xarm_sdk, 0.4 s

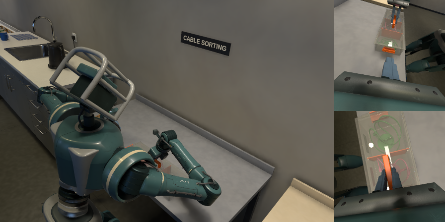R 361 6 87, -3 43 -90, 100 1 -3, 14. L 359 308 129, 1 -83 -55, -100 0 0, 0. Base. Camera -323 -706 917, 64 60 -48, 71 -70 7
right.set_servo_cartesian([360.7, 6.0, 87.3, -178.2, -25.5, 89.5])
right.set_gripper_position(104)
left.set_servo_cartesian([359.2, 308.3, 128.9, -179.5, -56.5, -90.2])
left.set_gripper_position(0)
base.move(0.0, 0.0, 0.0)

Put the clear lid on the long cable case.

right.set_servo_cartesian([357.2, 4.0, 83.4, -179.9, -25.9, 90.2])
right.set_gripper_position(3)
left.set_gripper_position(2)
base.move(0.1, 0.1, 0.0)
